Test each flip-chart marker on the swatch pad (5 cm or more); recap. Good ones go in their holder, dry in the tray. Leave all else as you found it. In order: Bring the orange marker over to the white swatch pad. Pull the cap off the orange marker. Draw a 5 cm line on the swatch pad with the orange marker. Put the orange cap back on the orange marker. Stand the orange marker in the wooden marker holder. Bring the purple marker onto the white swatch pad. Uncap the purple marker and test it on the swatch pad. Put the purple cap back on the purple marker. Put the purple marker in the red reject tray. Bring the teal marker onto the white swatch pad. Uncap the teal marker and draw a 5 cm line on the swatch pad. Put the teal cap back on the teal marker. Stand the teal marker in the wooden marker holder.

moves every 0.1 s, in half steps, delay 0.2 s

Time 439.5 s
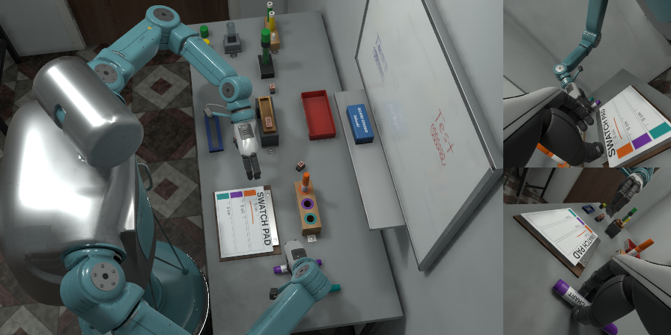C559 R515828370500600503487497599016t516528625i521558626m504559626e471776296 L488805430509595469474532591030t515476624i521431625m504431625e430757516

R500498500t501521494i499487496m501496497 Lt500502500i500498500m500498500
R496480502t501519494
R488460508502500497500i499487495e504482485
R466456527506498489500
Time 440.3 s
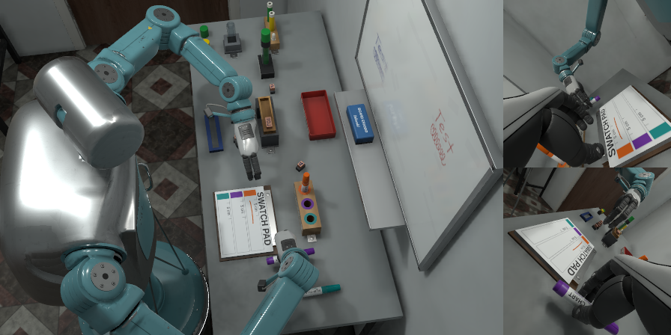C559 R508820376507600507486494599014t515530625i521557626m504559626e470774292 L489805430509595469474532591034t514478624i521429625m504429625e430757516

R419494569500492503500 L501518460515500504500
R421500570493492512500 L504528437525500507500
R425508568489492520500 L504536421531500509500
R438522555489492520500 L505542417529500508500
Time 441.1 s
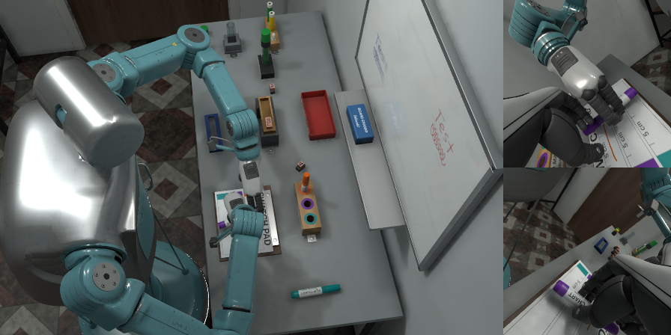C559 R477821402500600504475497597014t515530625i521557626m504559626e472783308 L489816410501600494472506596034t514478624i521429625m504429625e452762500

R500506500 L500530497
L500516500
hold
Lt501500501
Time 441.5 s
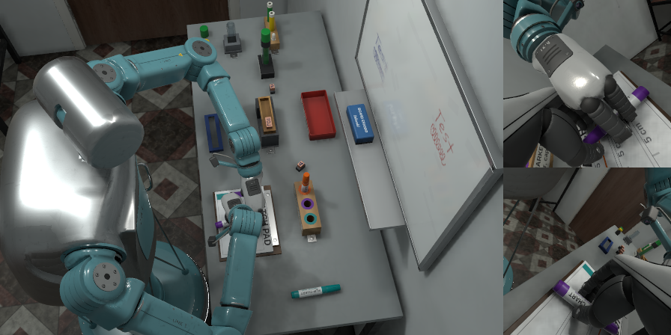C559 R476825403499600504475496597014t515530625i521557626m504559626e471784309 L490824406501600497472503596034t515478624i521429625m504429625e454767495

hold
Lt501498501i500501501m500503500
L496502505500496500500t500495500i500503500m500505500
L497502507499494502500i500504500m500505500
Rt504518495 Lt500494500i500505500m500505500
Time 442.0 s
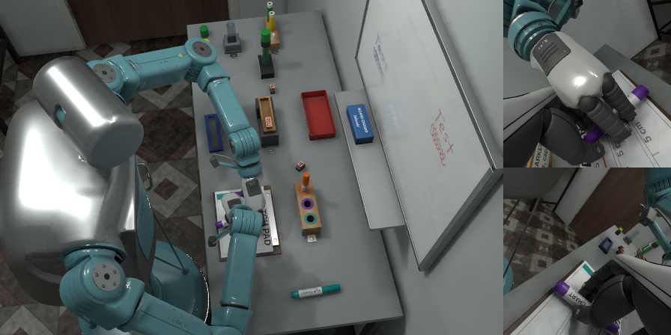C559 R476825403499600504475496597014t515530624i521557626m504559625e471784309 L490825406501600497472503596033t515477625i521429625m504430625e454767495

L499504502500498500500t501495500i500504500m500505500
Lt501495500i500504500m500505500
Lt501494500i500505500m500505500
Lt501494500m500505500
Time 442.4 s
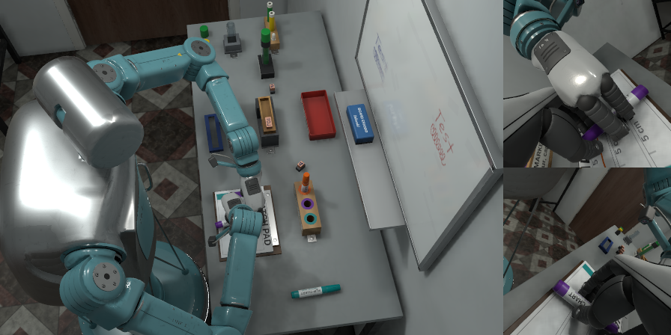C559 R476825403499600504475496597014t515529625i521557626m504559625e471784309 L490825407501600497469503595022t514473625i521435625m504437625e453767496

Lt500493500i500505500m500500499
R501502498 Lt500492499i500505500m500499499
Lt500494499i500501500
Lt501492497i500504498m500504499
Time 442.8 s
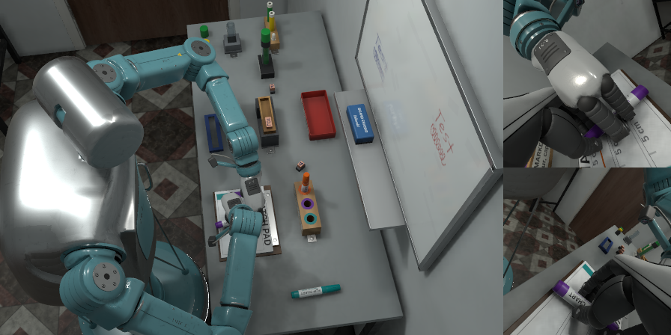C559 R476825403499600504475496597014t515529625i521557626m504559625e471784309 L490824407501600497469503595015t515469625i521439626m504439625e453767496

Lt502486496i500508497m500506499
R501500498t505521493i500485494m500493496 L499502502t502480493i500513495m500508498
R500492500t506528490i499481492m500491496 L499494502t503472489i499517493m501509496
R500484500t506529489i499480491m500491495 L500484500i499518493m501509496
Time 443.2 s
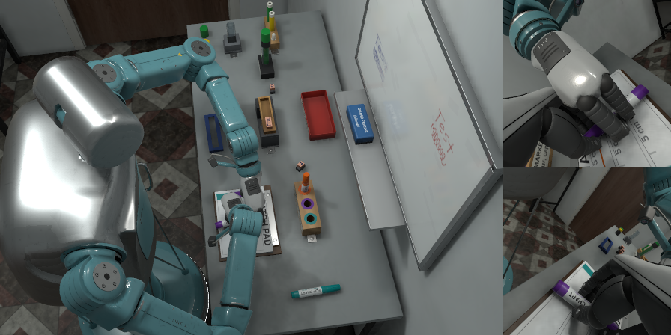C559 R476825403499600504475496597014t515529625i521557626m504559625e471784309 L490825407501600497469503595013t515468625i521440625m504440625e453767496

R499478502 L502478501t503472489m501510496
R496480499 L503478502
R493486499i491484493m500492497 L507482503m500509496
R490490500499500502500 L510486503
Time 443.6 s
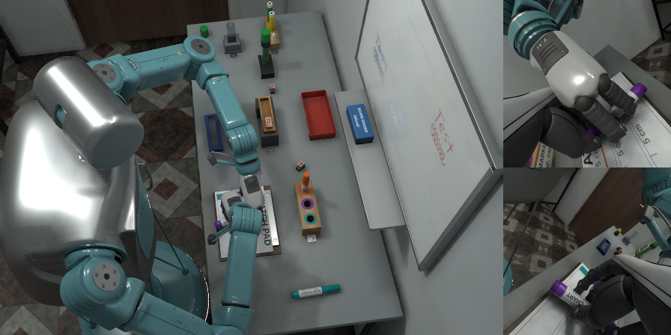C559 R476821403499600503475496597013t517528625i529554625m504558624e472783309 L489822407501600497469503595011t516467625i522440625m505441625e454766496

R487494497 L515490504500500497500e506486502
R487498497500498503500i495481492m501491496 L515492504
R484502498499498504500t507530488i496481491 L515494507
R481504498 L517496508501498496500
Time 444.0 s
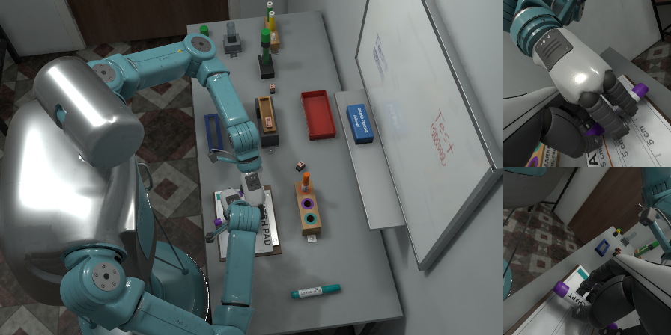C559 R475819403500600503476497597013t514529625i524556626m503559625e473783309 L490819407501600497469503595011t517467625i523440625m504441625e454764497

Rt511531488i490482491 L516496505
hold
hold
Ri501481492m501493497
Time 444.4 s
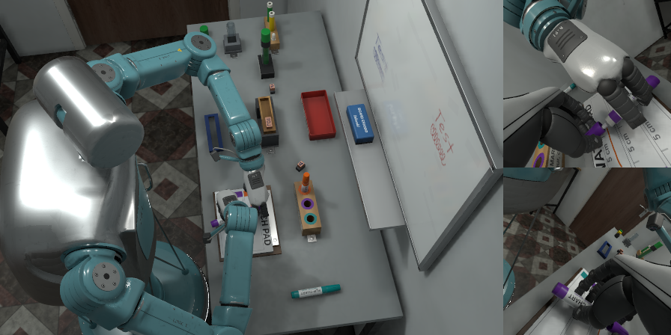C559 R473819403498600503475497597013t515529625i522556626m504558625e472783309 L493819408502600497469503595011t517467625i522440625m504441625e455763497

R500500497t505528490i504482493m501494497 L500500503t499474489i498516493
R492494491502502504500t504525491i504483494m500495498 L507498513496500502500t499477491i498514494m500508497
R486490486504504508500t503523492i502484493 L512494530492500501500t498479492i498513495m500507497
R491488483503506518500t500521493i499484494m500495498 L503488554484500498500t499480493i499512496
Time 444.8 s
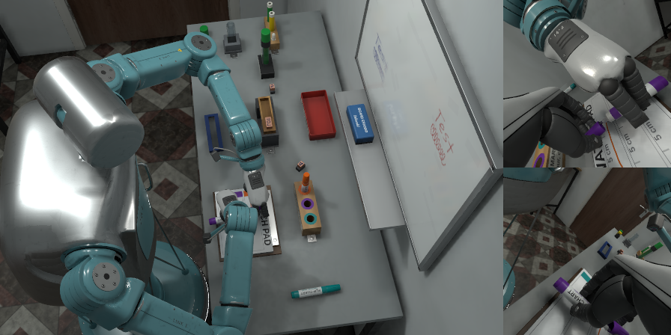C559 R473819402497600503475497597013t519530625i520558626m504558625e472783309 L493818408502600497469504595011t517467625i522440625m504441625e455763497

R501488480503508528500t499520494m501496498 L490486574477500494500t499481493m501507497
R506490479505508532500t498519494i498485494 L483486582473500492500i499511496
R506492479505508532500 L483486579475500490500t500482494
R506492477504510534500m500496498 L488488562481500492500
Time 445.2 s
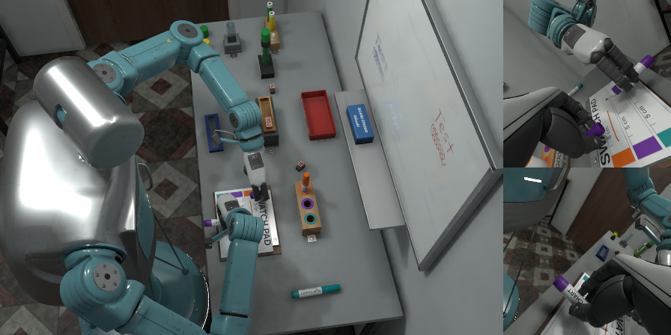C559 R471817399482598506481490598013t520530625i522558626m504558625e471783305 L493816420505599484469517594012t515467625i521440625m504440625e445761506

R505490478505510535500t499519494i499486495 L493492541488500496500t500483494i500510496
R507492478507510533500 L498498519494502498500
R507494478507508533500t498518494 L499500507
R505492478504508534500
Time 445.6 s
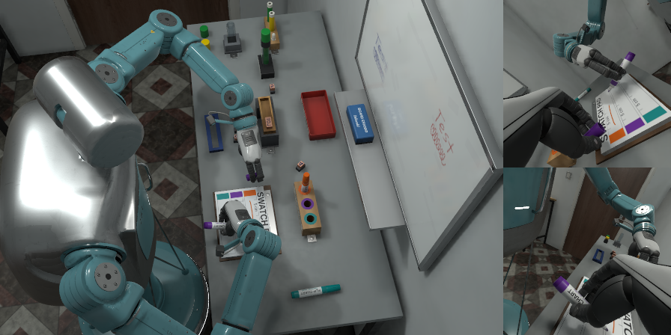C559 R471814394459591512491483598013t519530625i520558626m504558625e468783300 L491813431510595471470530590012t515467625i521441625m504440625e431760515

R505492478504510534500 Li499509497
R505494478504510534500
R505494478505508532500
R505494478505508532500
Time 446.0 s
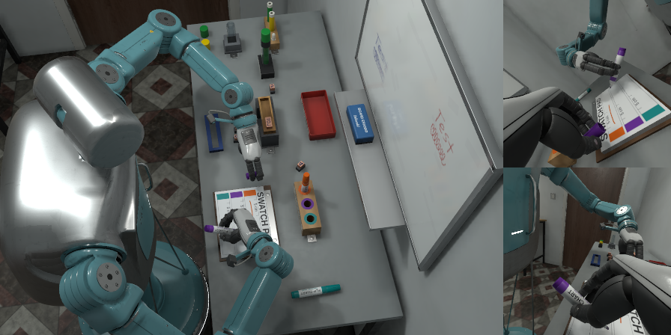C559 R472812390439577519503478598013t518530625i520558626m504558625e465785298 L491813432510595471471531591012t515468625i521441625m504440625e430760515

R503496480505508532500
R502502484504506524500t498518495i500486495
R500508490502504514500
R501506496499502507500
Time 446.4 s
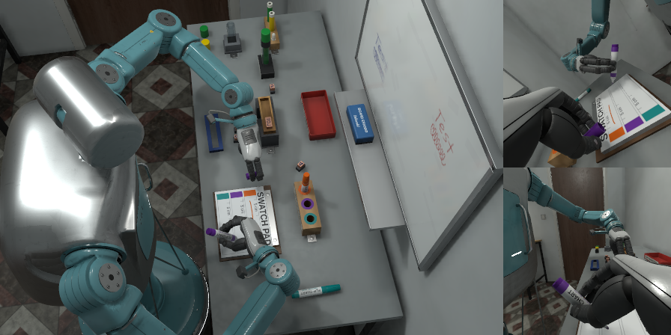C559 R472811385425560526514477596014t518530625i520558626m504558625e462787296 L491814432510595471471531591012t515467625i521440625m504440625e430760515

hold
R500502500500500500500
hold
R500502500
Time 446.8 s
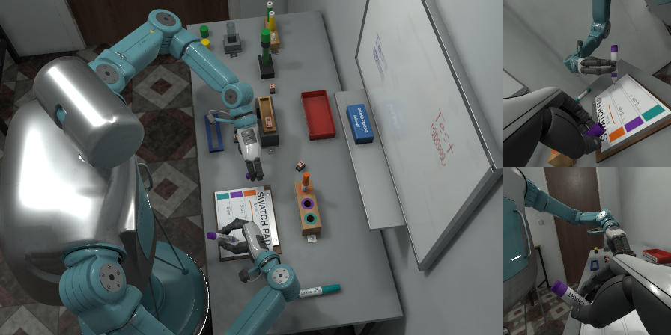C559 R472811385422557527516477596014t516529625i521556626m504559625e461788296 L491814432510595471471531591012t515467625i521440625m504440625e430760515

R503510502498502499500
R503520505497502498500e503500502
R500520516e505502509 Lt499484495
R499512527
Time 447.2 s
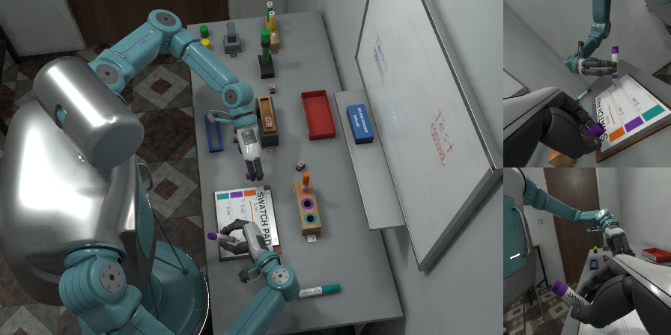C559 R472813385423557527517478596014t516529625i521556626m504559625e460788296 L491814432510595471471531591012t515467625i521440625m504440625e430760515

R497506539 L500500500
R497502546
R494500549
R494500549500502500500
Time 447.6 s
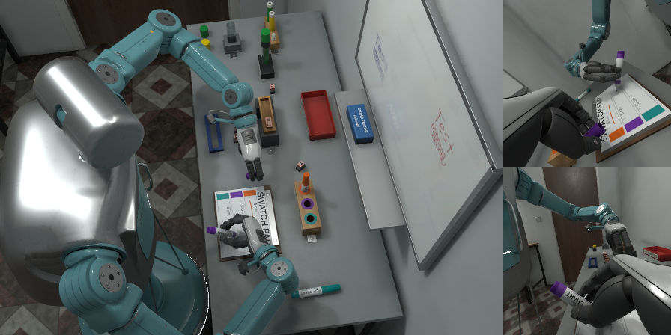C559 R472815391423558527517478596014t516529625i521556626m504559625e462789300 L491814432510595471471530591012t515468625i521440625m504440625e430760515

R494500549
R495498547501500498500
R496490537499498494500
R497482526499498489500
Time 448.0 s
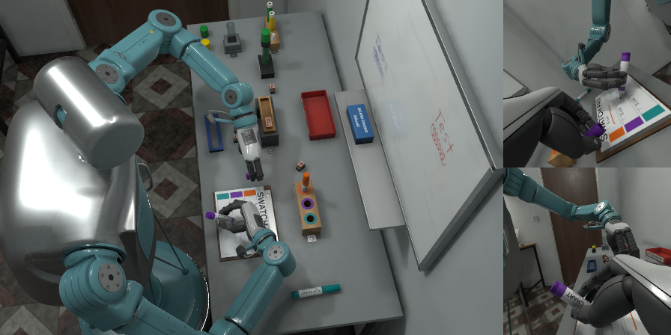C559 R471815402423558527517478596014t516529625i521556626m504559625e464791307 L491814432510595471471530591012t515468625i521440625m504440625e430760515

R497486513497496478500
R498494506495492468500
R499498502493490464500e522476495
R499500502494488462500
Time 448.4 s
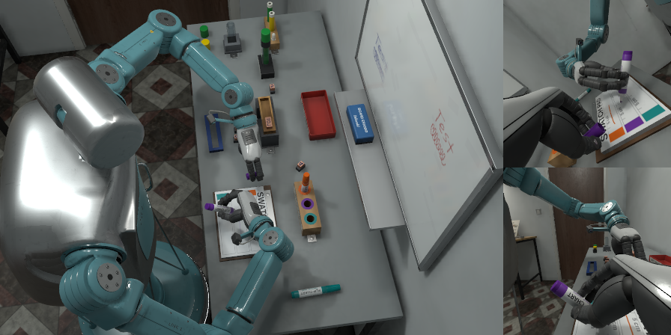C559 R470813406430568524512478597014t516529625i521556626m504559625e466790310 L491814432510595471471531591012t515468625i521440625m504440625e430760515

R499502502494488462500
R498502503494490462500 L500500497
R498502503494490462500 L503502487503500502500m500508496
R496502502496490463500 L505504471509500505500
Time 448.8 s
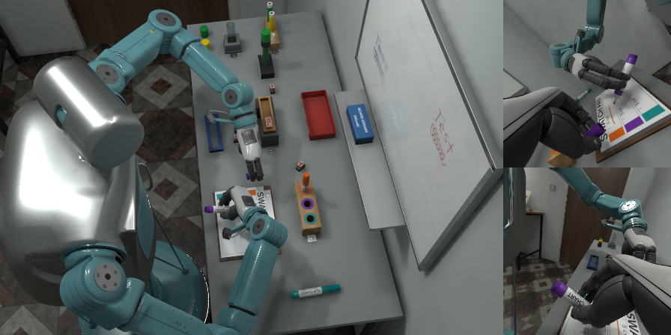C559 R471814407450585515498481598014t516529625i521556626m504559625e471785310 L491814432510595471471530591012t515468625i521440625m504440625e430760515

R496502502496490463500 L508506455518500507500
R496504502493490464500 L511506445522498507500e567496464
R498504503493490464500 L512508440524498509500e575496455
R496504502495490465500 L512508443522500507500
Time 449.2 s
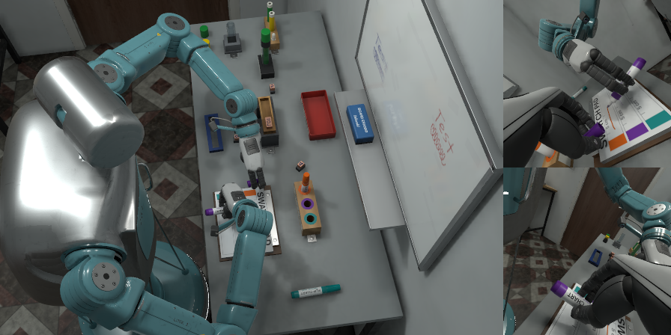C559 R471815407475596509486487598014t516529625i521556626m504559625e473782310 L492815425506598480470521593012t515468625i521441625m504441625e437760512

R497502500495492471500 L511506455518500507500
R497502500496494479500 L508502468512498504500
L502502484507498501500
L499502494503500500500
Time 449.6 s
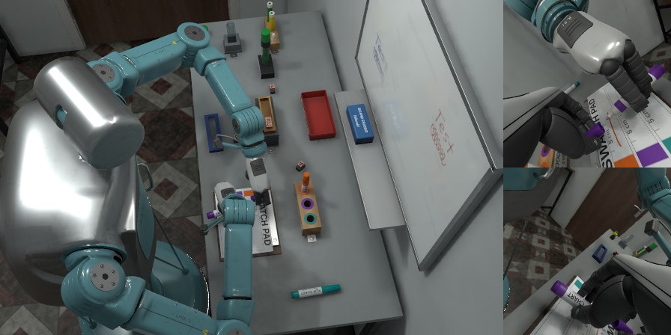C559 R471816407497600504478495597014t516529625i521556626m504559625e475780312 L494816415501600494469506595012t515468625i521441625m504441625e451760503

hold
hold
R503500502500502500500
R506500502500504500500 L497500500500498500500
R509500502 L494500498
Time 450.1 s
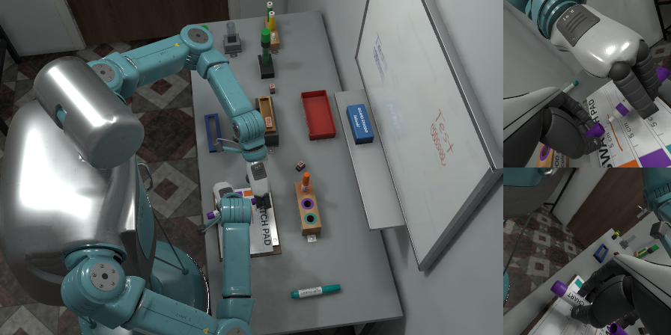C559 R471816407500600504477496597014t516529625i521556626m504559625e476780312 L494817413500600496468503595012t515468625i521441625m504441625e453760500

R510500503 L490500497
R512500504 L488500496
R512500504 L487500497
R510500503 L490500497
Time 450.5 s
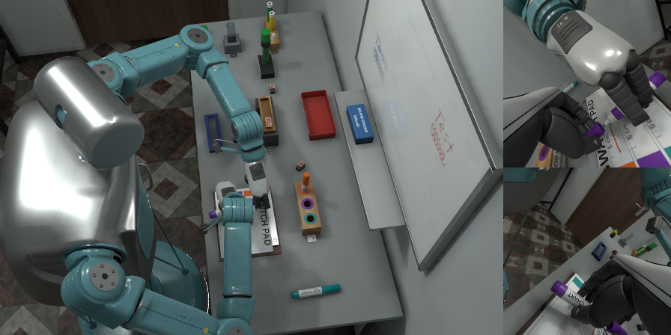C559 R473816408500600504479496598014t516529625i521556626m504559625e476780312 L493817413501600497467503594012t515468625i521441625m504441625e453761501

R510500503 L491500495
R507500503 L491500495
R506500502501500498500 L493500497
R504500501 L496500499499500502500
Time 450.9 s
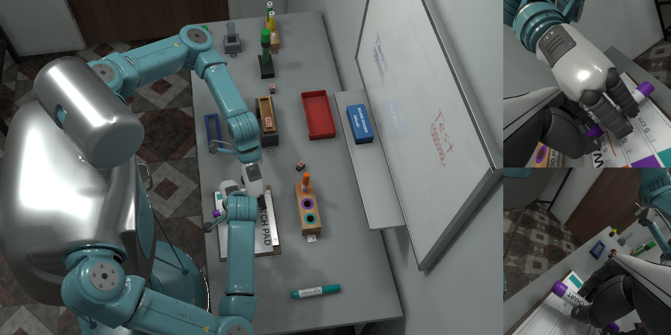C559 R475816408500600504479496598014t516529625i521556626m504559625e477779313 L490817412500600497467503594012t515468625i521441625m504441625e452761501

hold
hold
R503500500t499519494i499488495m500496498 L498500499500500500500t500488496i500506498m501507497
R501500498 L500500500t500496499i500502499m500502499
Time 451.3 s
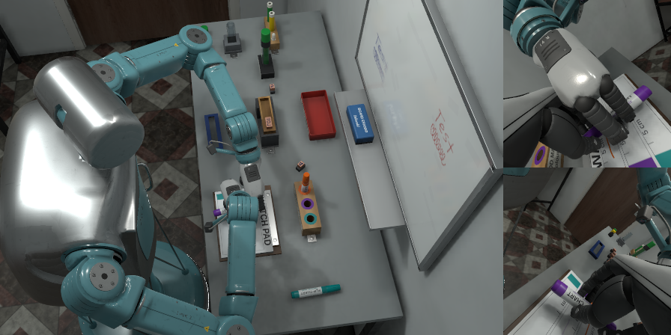C559 R476816409500600504478496598014t517529625i521557626m504559625e477779313 L490817412500600496467504594012t514468625i521441625m503440625e452761501

Lt500501500i500499500m500499500
L500498500t500501500
L502480501t500501500i500498500m500498500
L507458503500498500500t500502500i500497500m500497500
R499500502501500493500 L508438509500488503500t500505500i500494500m500494500
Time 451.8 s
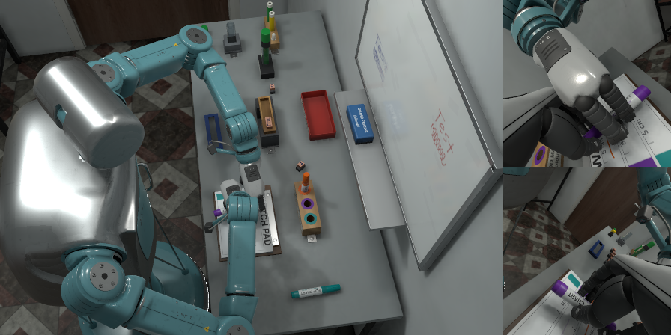C559 R476816409500600504479496598014t516529625i521557626m504559625e477779313 L490816412500600496467504594016t514470625i521439625m503439625e452761501

R499500502502500484500 L506426515499476507500
R500500503507500475500 L505424519498468509500t501502499
R500500503509500469500 L505428519497466510500e493462518
R499498504509500466500 L503434518497466510500m501499500e493462515
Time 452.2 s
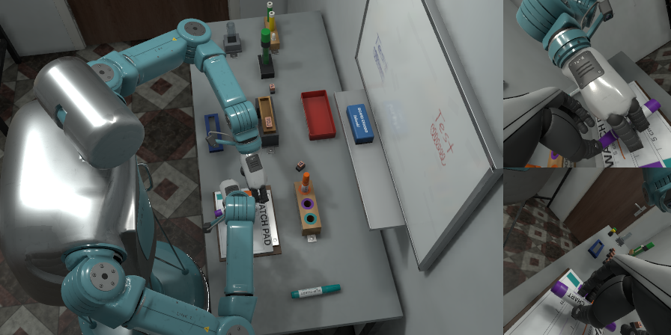C559 R476816409506600505478496598014t515529625i521557626m504560625e476780313 L491804414498600496459503591025t514474625i521434625m503434625e452756503

R499498504510500465500 L498440516497464510500
R502498504510498465500 L488460508497464510500
R502498504510498465500 L480482499498468509500
R502498504509500463500 L481496495498474506500
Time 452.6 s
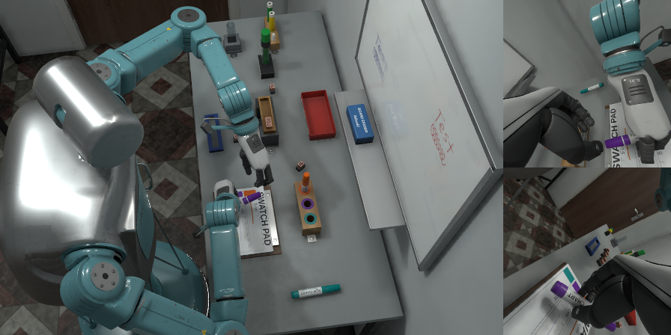C559 R477816410530595512477495597014t515529625i521557626m504560625e473782311 L491790418493599492437501577026t515474624i521433625m504433625e450748506

R500498503509500463500 L484500495498482506500
R502498504510500465500 L490502497499490504500
R502496504510500465500e478520493
R502498504510500465500
